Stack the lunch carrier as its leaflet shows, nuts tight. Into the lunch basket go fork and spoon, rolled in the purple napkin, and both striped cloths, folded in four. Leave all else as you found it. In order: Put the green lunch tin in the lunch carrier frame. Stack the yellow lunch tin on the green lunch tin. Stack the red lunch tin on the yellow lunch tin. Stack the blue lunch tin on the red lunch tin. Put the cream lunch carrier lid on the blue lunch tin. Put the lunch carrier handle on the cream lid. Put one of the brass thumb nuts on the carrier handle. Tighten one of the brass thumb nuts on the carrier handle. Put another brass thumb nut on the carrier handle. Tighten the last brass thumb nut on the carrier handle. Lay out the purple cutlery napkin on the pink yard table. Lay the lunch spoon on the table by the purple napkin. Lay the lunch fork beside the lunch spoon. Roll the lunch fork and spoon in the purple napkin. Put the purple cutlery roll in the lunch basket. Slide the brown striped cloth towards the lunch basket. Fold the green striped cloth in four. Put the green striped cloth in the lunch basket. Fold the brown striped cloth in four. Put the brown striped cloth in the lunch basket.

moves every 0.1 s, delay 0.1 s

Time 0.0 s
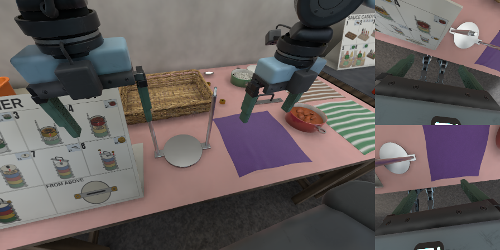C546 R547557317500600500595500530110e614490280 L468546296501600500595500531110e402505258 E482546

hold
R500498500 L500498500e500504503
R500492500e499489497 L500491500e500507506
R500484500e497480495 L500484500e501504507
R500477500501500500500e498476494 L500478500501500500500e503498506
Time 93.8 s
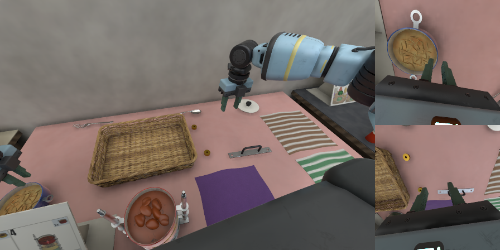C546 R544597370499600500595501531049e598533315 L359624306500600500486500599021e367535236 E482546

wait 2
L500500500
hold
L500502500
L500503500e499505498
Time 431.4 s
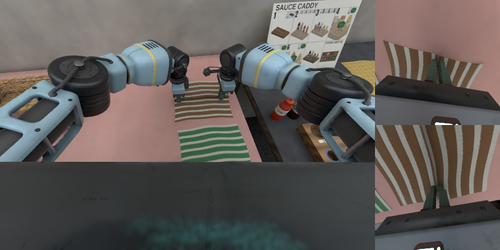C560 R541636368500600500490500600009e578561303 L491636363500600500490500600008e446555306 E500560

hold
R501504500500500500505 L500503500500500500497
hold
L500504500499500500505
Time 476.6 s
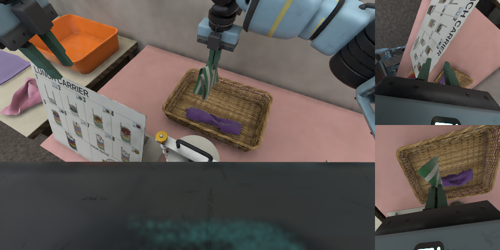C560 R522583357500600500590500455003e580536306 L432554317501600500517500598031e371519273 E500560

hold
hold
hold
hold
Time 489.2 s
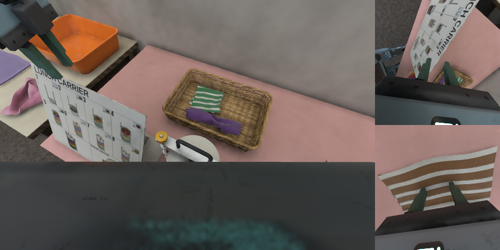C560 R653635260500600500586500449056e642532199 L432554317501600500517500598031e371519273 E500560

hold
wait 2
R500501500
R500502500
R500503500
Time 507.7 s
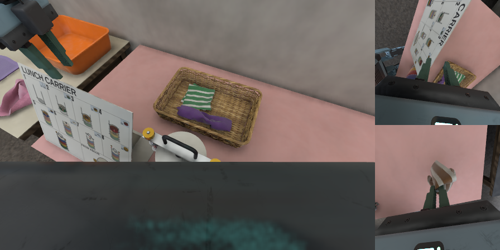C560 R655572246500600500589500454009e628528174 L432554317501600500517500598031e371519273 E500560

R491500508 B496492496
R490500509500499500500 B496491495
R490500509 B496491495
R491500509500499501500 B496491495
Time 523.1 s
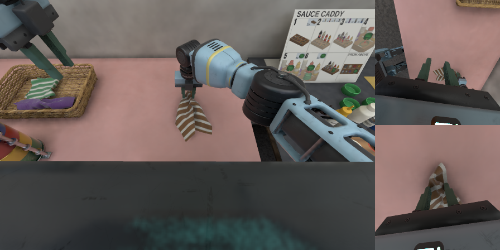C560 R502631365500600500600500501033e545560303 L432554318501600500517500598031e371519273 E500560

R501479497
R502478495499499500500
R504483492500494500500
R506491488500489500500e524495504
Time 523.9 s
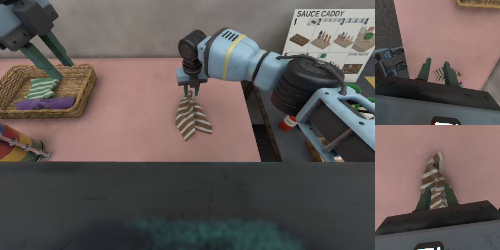C560 R505621358500600500598500521033e561555306 L432554318501600499517500598031e371519273 E500560

R508500486500485500500
R508500486500486500500
R508500486499486500500
R507500486499485500500
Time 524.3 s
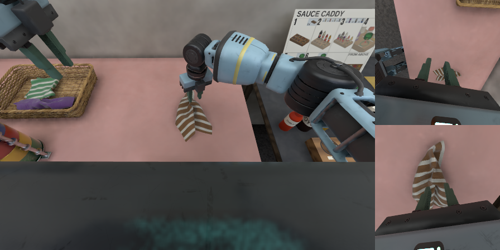C560 R509620352500600500591500542033e570556305 L432554318501600500517500598031e371519273 E500560

R508499486500485500500
R508500486500486500500
R508500486500486500500e514496498
R508501486500485500500e514496498
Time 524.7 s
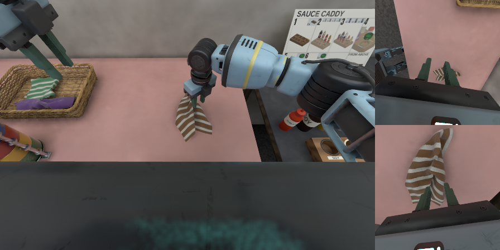C560 R512620346500600500579500561033e577556304 L432554318501600500517500598031e371519273 E500560

R508503485500485500500
R508507483499486500500
R508508483499486500500
R509510482500486500500
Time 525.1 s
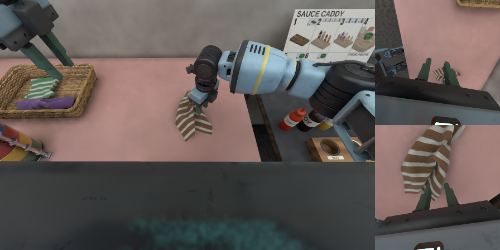C560 R515622339500600500563500578033e583556303 L432554318501600500517500598031e371519273 E500560

R509511481500485500500
R509511482500486500500
R507510484500487500500
R506508487500489500500
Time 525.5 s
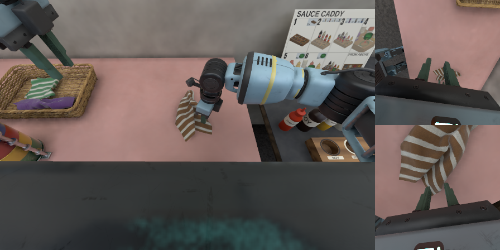C560 R519626331500600500545500590033e589558301 L432554318501600500517500598031e371519273 E500560

R505506490500492500500
R504505492500495500500
R502502496500497500500
R500501499
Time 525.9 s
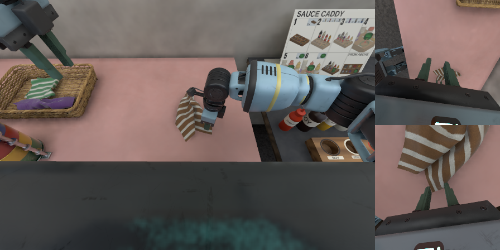C560 R521629326500600500533500595033e592559299 L432554318501600500517500598031e371519273 E500560

hold
R500500500
R500500500
R500502500
R499504500
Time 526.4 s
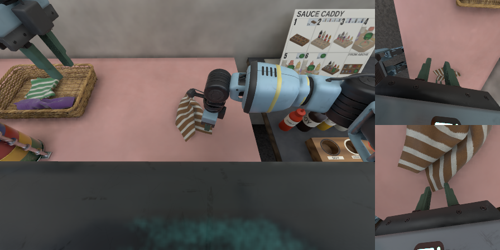C560 R521630326500600500531500595033e592559299 L432554318501600500517500598031e371519273 E500560

R498507501
R498509501
R498510501e496502501
R497510501
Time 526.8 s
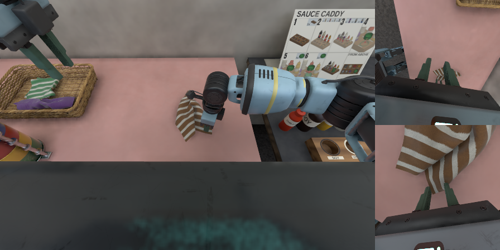C560 R521632326501600500531500595033e591561299 L432554318501600500517500598031e371519273 E500560

R498507501
R499505500
hold
hold
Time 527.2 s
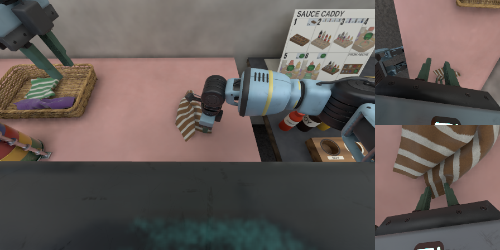C560 R520636326500600500531500595033e590562299 L432554318501600500517500598031e371519273 E500560

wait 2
R500501500
R500503500
R500504500
R500504500
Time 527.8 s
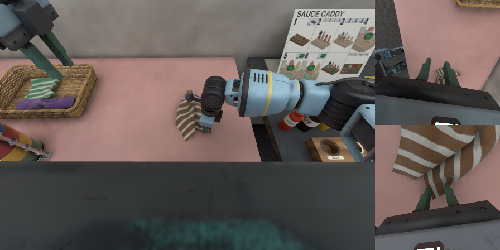C560 R520636326500600500531500595033e590562299 L432554318501600500517500598031e371519273 E500560

hold
hold
hold
R501503500499500500496
hold
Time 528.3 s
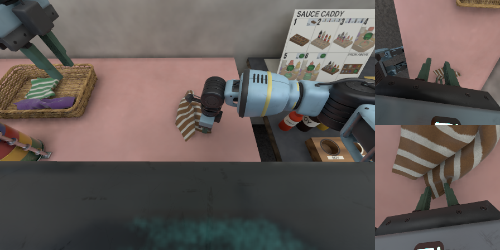C560 R520637327500600501531499595033e590562300 L432554318501600500517500598031e371519273 E500560

hold
R500503499
R500503499499500500496
hold
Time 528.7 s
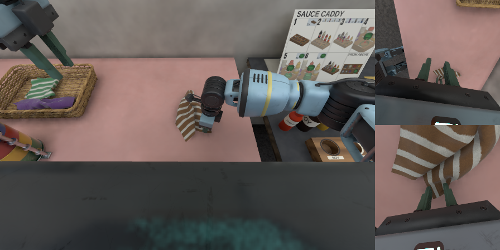C560 R520636327500600500532499595025e590562299 L432554318501600500517500598031e371519273 E500560

R500503498499500500496
hold
R500503499499500500497
hold
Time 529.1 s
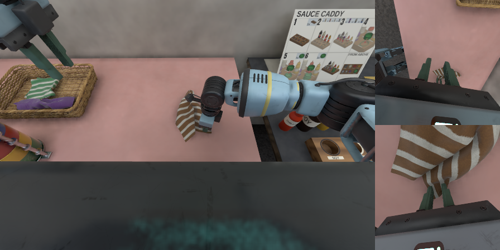C560 R520636327500600500532500595018e590562299 L432554318501600500517500598031e371519273 E500560

R500503498500500500495
hold
R500503499499500500497
hold
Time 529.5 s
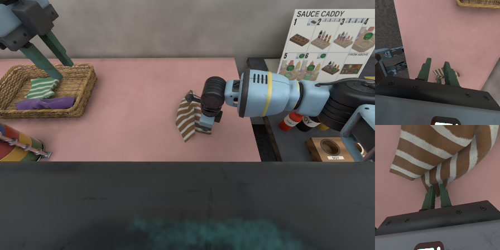C560 R520636327500600501532499595011e590562299 L432554318501600500517500598031e371519273 E500560

R500503499499500500497
hold
R500504498499500500497
hold
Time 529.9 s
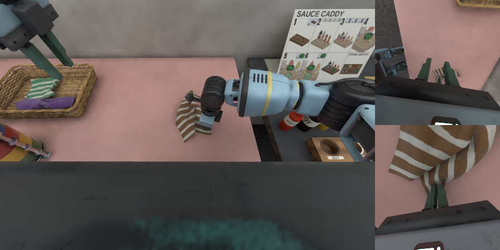C560 R520636327500600500532500595002e590562299 L432554318501600500517500598031e371519273 E500560

R500503499
hold
hold
R500503498500500500504
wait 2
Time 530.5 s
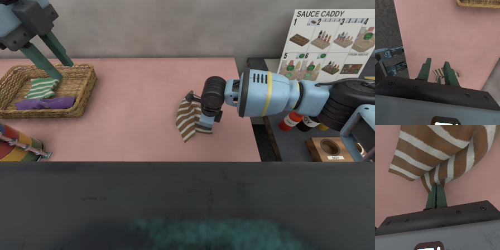C560 R520636327500600501532499595002e590562299 L432554318501600500517500598031e371519273 E500560

R501504499
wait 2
R501502499499499500500 L506504501500498500500
R502501499499498500500 L512509501500496500500
R504498499499498500500 L518514501500494500500
R505496499499497500500 L523517500500492500500
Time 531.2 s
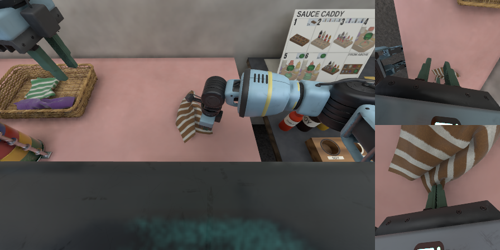C560 R520636327500600500531500595002e590562299 L435556318501600500514500599031e372519275 E500560

R506495500500497500500 L526519500500490500500
R506494499500497500500 L528520501500489500500
R506495499500496500500 L529521501500490500500
R506496500500496500500 L529521501500490500500
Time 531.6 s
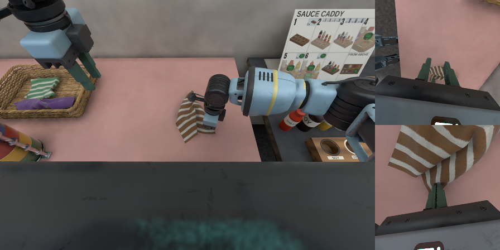C560 R523634326500600500526500596002e593561299 L446564318500600500500500600031e378520281 E500560

R507496500499497500500 L529521501501490500500e518502517
R507497499499497500500 L528521500501490500500e519500516
R508498499500496500500 L528522500500489500500
R508499499500496500500 L528522501500489500500
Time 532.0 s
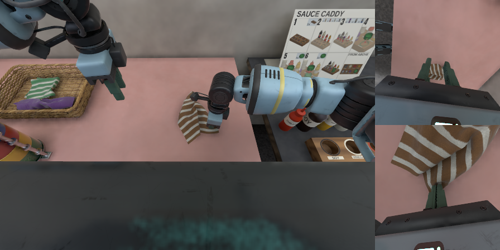C560 R526633326500600499521501598002e595560298 L459573318500600500484500599031e386521289 E500560

R508498499500496500500 L527523502500489500500
R508499499500496500500 L525525501500489499500
R508499499500497500500 L523526501500488499500
R508499499500497500500 L522527500500488500500
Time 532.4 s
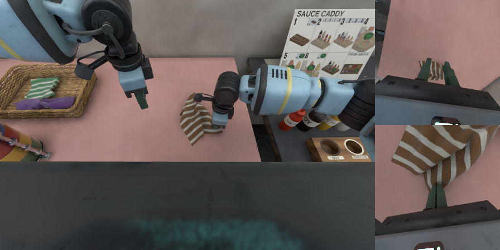C560 R529632325500600499515501599002e598559297 L470584318500600500468500595031e396525296 E500560

R508499499500496500500 L521529500501488500500
R509499499500496500500 L521529501501487500500e519510510
R508499499500496500500 L521529501500487500500
R508499499500496500500 L520529501500488500500
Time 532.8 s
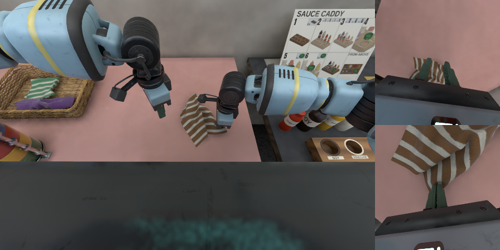C560 R533631325500600499510501600002e602558295 L480596318500600500450500587031e405530302 E500560

R508500499500497500500 L519530500500488500500
R508499499500497500500 L519529501501488499500
R508499499500496499500 L518530501501489499500
R509499499500496499500 L515531501500490500500
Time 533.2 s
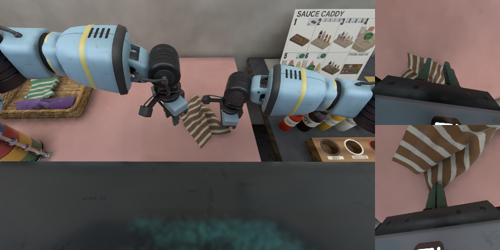C560 R536631325500600499504501600002e605557294 L489609319500600500434500576031e414537305 E500560

R508499499500497500500 L512529501500492500500
R506499500500497500500 L509524501500494500500
R504499500 L507518501500495500500
R503500500500499500500 L505513501
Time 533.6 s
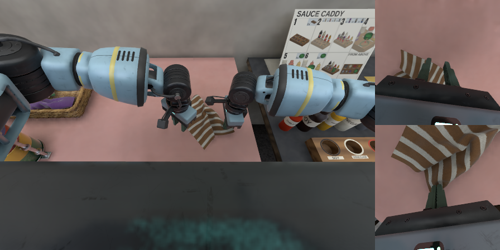C560 R540630324501600499499501600002e607556292 L494622319500600499425500567031e421545306 E500560

L502507500500498500500
hold
hold
R500500500500499503500 L503500499501501499503
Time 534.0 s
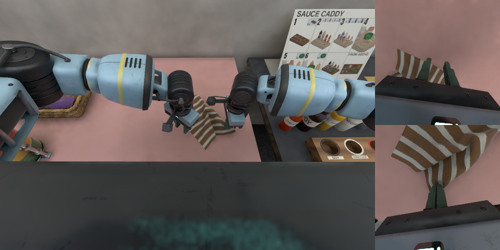C560 R541630324501600499498501600002e608556292 L496625319500600499423500564031e423547307 E500560

R500499500500499506500 L506500497501502499500
R500499500500500509500 L510501494500502500500
R500500500500500512500e516501488 L513501493500502500500e512498502
R500500499500500514500 L515502493500503500500
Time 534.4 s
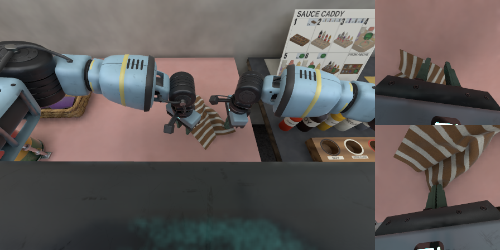C560 R541630324493600499497501600002e611557290 L498625318500600500424500565034e424548307 E500560

R500499499500500515500 L515502493500504500500
R500499500500500515500 L516503493500504500500
R500499501500500515500 L517503493500504500500
R500499501500500513500 L516504493500504500500
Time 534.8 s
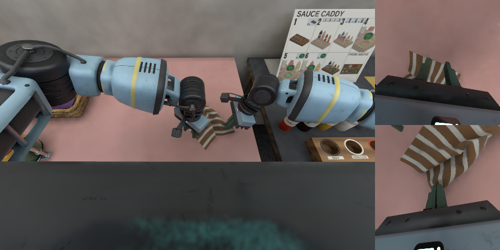C560 R540630324471596499497500600002e619558283 L505626315500600500428500569034e431548307 E500560

R500499500500500511500 L516504494500504500500
R500499500500500508500 L516504494500504500500
R500499500500500506500 L516504494500503500500
L514503495500503500500
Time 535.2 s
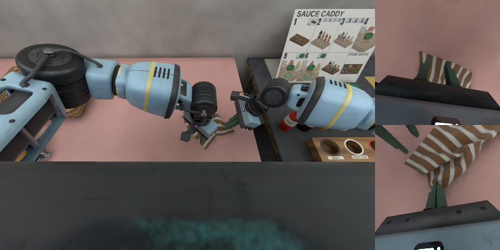C560 R540630324456590499497499600002e623560277 L512628312500600500432500574034e438550307 E500560

R500500500500500501500 L512503496500503500500
L509502497500502500500
L506502497
L503501499500501499500
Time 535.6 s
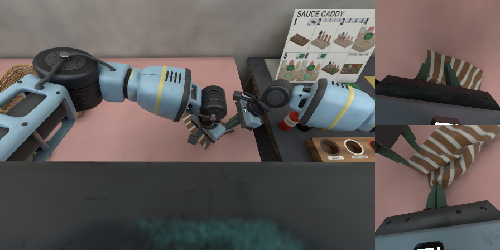C560 R540630324453588499497499600002e624561276 L518629310500600500435500576034e443551307 E500560

hold
L500500500500500500500
hold
hold
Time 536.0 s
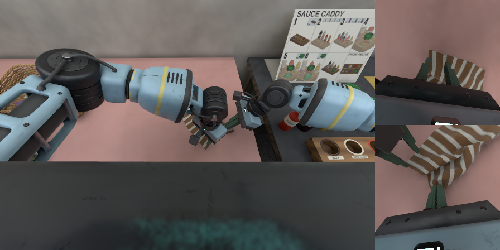C560 R540630324453588499497499600002e624561276 L518630309501600500436500577034e444552307 E500560

L499501500
L499504500
L499507500
L499509501
